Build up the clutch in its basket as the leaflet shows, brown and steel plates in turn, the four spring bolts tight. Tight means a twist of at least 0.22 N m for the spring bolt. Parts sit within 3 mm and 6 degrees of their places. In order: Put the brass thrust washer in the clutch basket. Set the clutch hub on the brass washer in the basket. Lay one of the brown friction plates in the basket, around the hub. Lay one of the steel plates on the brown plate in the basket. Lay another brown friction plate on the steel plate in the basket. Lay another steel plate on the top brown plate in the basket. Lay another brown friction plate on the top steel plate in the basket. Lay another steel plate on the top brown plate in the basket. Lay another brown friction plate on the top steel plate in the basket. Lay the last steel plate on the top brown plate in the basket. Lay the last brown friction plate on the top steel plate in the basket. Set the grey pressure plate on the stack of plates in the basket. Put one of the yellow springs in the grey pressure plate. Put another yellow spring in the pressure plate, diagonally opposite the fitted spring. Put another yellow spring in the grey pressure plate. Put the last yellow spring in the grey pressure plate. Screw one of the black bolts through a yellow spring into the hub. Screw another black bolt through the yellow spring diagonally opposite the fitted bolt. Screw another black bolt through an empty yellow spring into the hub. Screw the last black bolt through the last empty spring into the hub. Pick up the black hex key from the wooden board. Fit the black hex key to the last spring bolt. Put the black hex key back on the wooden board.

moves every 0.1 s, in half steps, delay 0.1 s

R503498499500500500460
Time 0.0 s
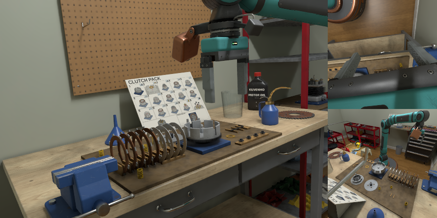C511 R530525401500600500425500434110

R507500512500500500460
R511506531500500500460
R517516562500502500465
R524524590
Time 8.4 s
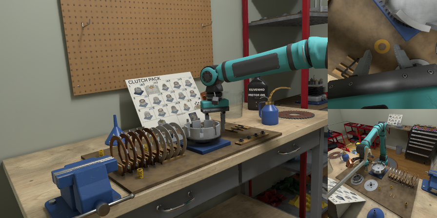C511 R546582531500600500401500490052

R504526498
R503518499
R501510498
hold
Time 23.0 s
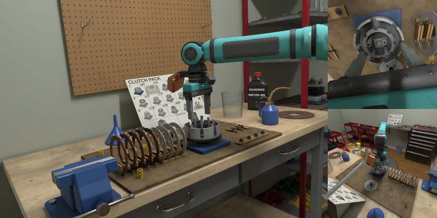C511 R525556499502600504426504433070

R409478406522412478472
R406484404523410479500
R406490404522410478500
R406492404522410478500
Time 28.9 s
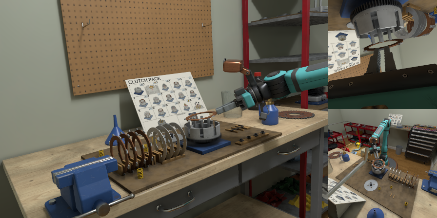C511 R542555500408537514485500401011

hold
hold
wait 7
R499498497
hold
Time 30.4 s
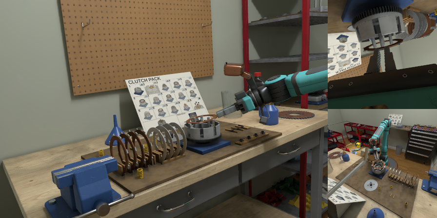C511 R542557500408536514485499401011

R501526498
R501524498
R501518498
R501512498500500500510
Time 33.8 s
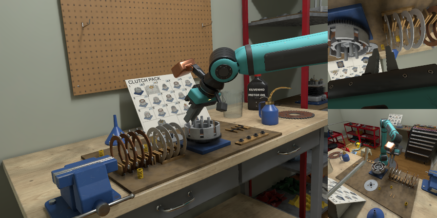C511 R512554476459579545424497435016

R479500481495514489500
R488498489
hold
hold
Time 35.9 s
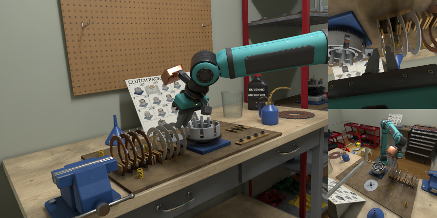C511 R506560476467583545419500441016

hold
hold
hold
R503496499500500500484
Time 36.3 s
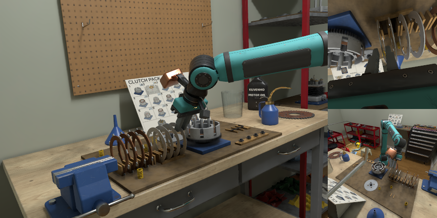C511 R506562477467583545419500441016

hold
hold
hold
hold
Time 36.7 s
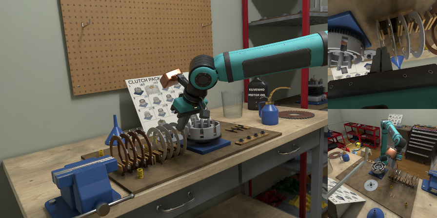C511 R505562477467583545419500441001

hold
R503476499
R504452501499500502500
R511432505493500507500
R522426514486500514500
R536442529471498529500
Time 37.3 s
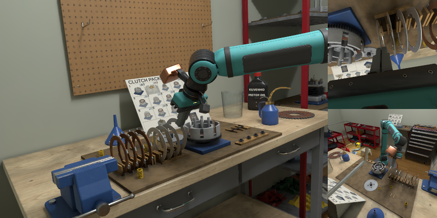C511 R506555478466584543419497441001

R550466540459498540500
R560482547449496548500
R563488549447496551500
R562488551446498553500
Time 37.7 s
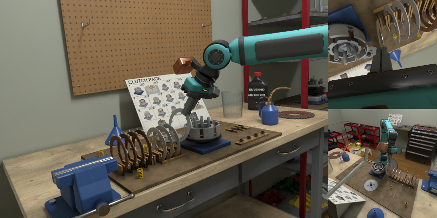C511 R514550484447582522424466444001

R564488552446498553500
R564488552446498553500
R566490553446498553500
R566492553447498554500
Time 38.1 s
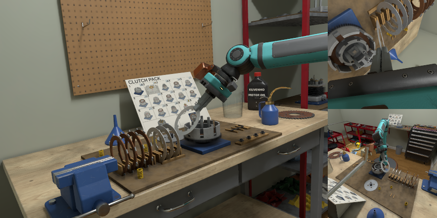C511 R524549492425566498441431459001

R566498553447498554500
R563510554449498552500
R559522551451498549500
R544534539464498536500
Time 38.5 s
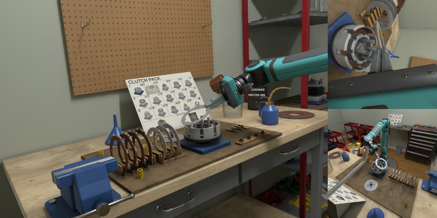C511 R534549500411541482462410480001

R526540522480500523500
R512532508
R504518501
hold
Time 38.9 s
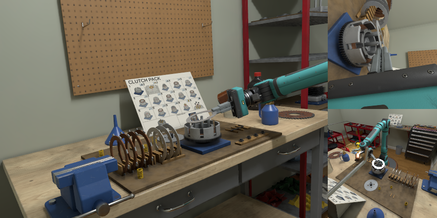C511 R539556505405523477478403494001

hold
hold
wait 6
R499498497
hold
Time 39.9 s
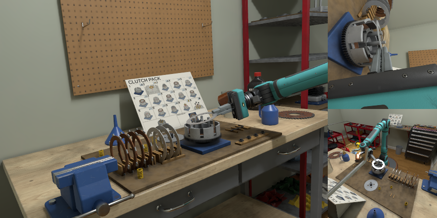C511 R539557505405523477478403495001

hold
hold
R502502497
R502508497499500502500
R502512497
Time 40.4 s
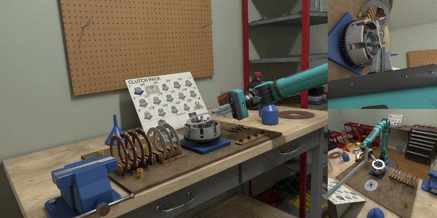C511 R539557504405522477478403495001

R501516498
R501516498
R501514498
R501512498
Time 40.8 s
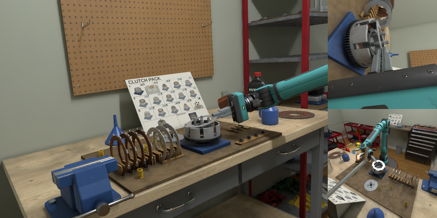C511 R539560504405522477479402495001

R501508498
R501506498
R501504498
hold
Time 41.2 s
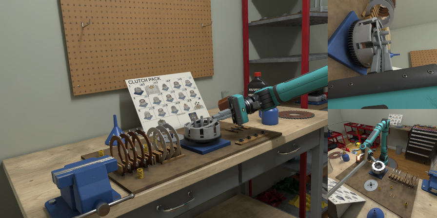C511 R539562504405522477479402495001

R501500498500500500510
R501498498500500500508
hold
hold
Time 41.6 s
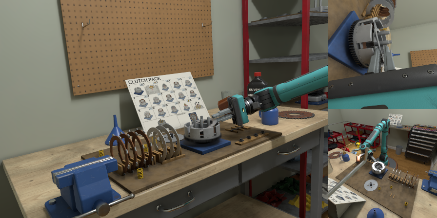C511 R539562504405522477479402495008

hold
R512494501
R519492503
R530486505
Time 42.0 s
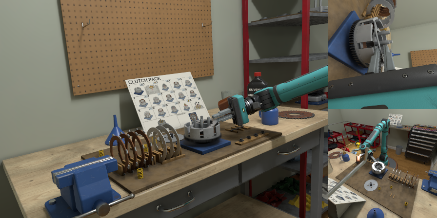C511 R540562505405522477478402495008

R532482507
R532476507
R527474506
R519480503
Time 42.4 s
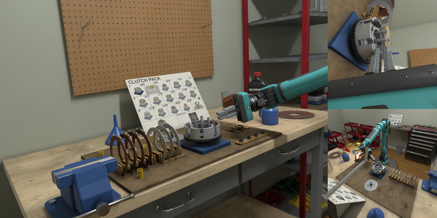C511 R545559506405522477478402495008

hold
hold
hold
R492484490508494496500
R479470477516486491516
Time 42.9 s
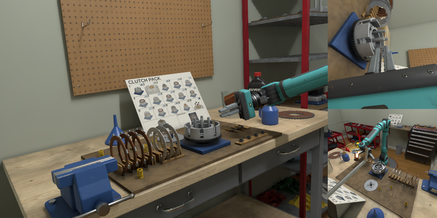C511 R546558506405522477478402495008

R457456457531474482500
R436452441545462475500
R422464429556452470500
R418482424563448467500
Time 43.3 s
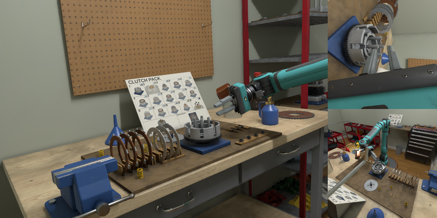C511 R539551499413537468471408473024

R417496423563446467500
R417502423565446467500
R414504426565446467500
R416502427565446467500
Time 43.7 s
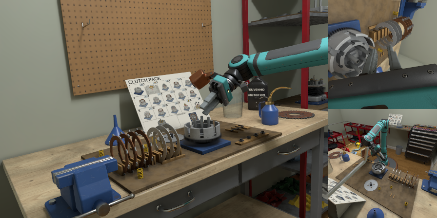C511 R526551489431562463468428439024

R417502430564446466500
R417500433564446466500
R416500435564446466500
R416498435563446467500
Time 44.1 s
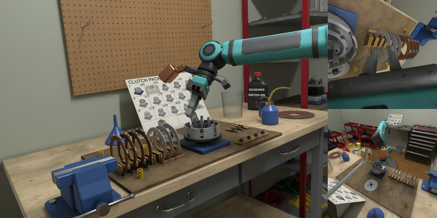C511 R510551476460588475484467407024

R415496436564446468500
R416494439564446468500
R416494439565446467500
R413492440564448466500
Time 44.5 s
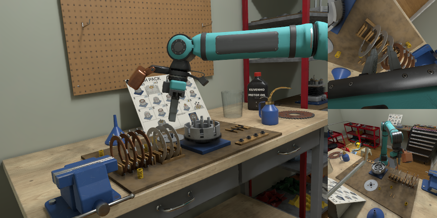C511 R495551466483599501512503401024

R414492441563448467500
R417492445560450468500
R432492455551458474500
R448494466539468481500
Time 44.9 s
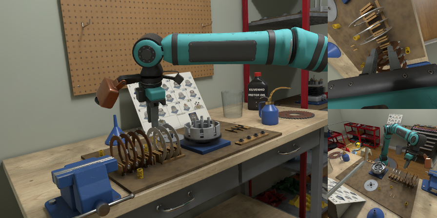C511 R481551456497594533543531415024

R471496478
R488496489511492495500
hold
hold
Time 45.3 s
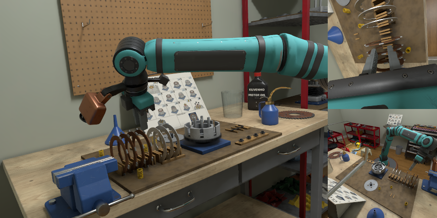C511 R475550453499589545554538425024

hold
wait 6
R506496502
hold
hold
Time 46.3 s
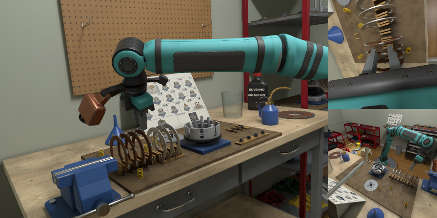C511 R475551453500589545554538425024

hold
hold
R503510507
R502524516499500502500
R502532518
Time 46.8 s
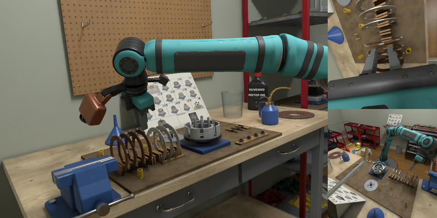C511 R475551454500589545554538425024

R502530518
R504520512
R503512509
R502504504
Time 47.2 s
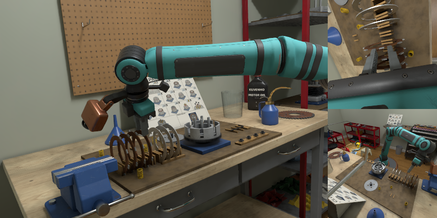C511 R475556456499589545554538425024

hold
hold
R503498499500500500476
hold
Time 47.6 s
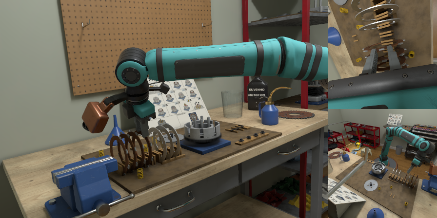C511 R475557457499589545554538425024

hold
hold
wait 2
R503474499
R504448501
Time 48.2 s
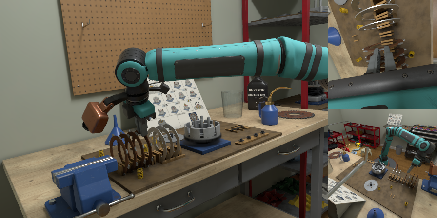C511 R475557457499589545554538425011

R514416507497500508500
R528396516493504514500
R548388529488506526500
R563390539482510534500
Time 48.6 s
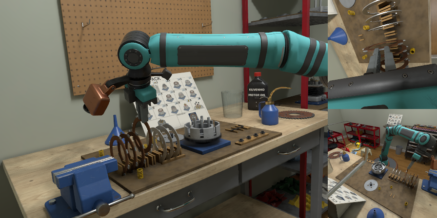C511 R479542459494591542550539423011

R579396548478512543500
R587406553477512549500
R596440559473514554500
R602478563471516558500
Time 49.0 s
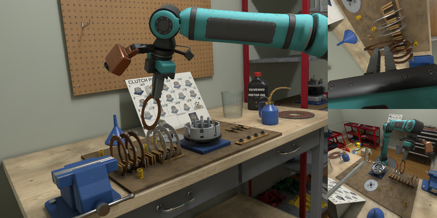C511 R490528466476591533537540416011

R606512568469516561500
R611528569471518562500
R611536569471518562500
R611542569470518559500
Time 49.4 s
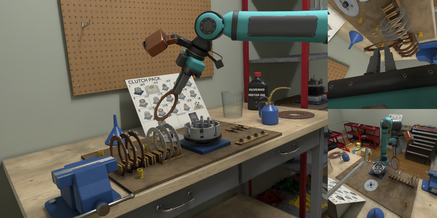C511 R507530477447582521515534407011

R608548569471516558500
R605552570472516556500
R600556566473516554500
R596558561473516552500
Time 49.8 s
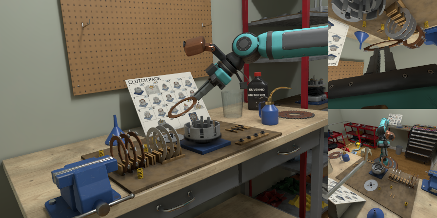C511 R526539489422561514496518402011

R593564559475516548500
R587570558477514545500
R567570544484512535500
R542564528490508522500
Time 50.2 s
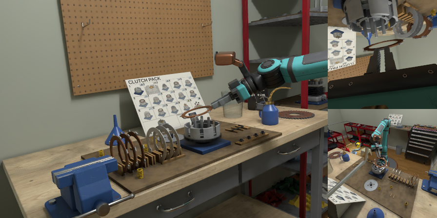C511 R539549497410542513487504401011

R518544512
R508524503
hold
hold
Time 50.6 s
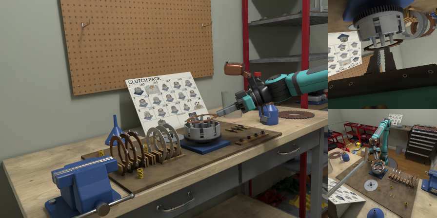C511 R543557500408536515484500401011

hold
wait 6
R499498497
R498498496
hold
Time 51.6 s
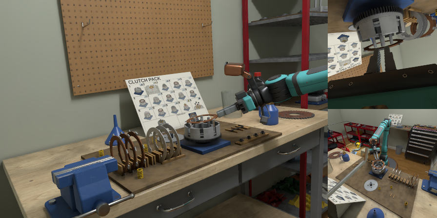C511 R543557500408536515484500401011

hold
hold
R503508499501500503500
R503518499499500504500
R503526499
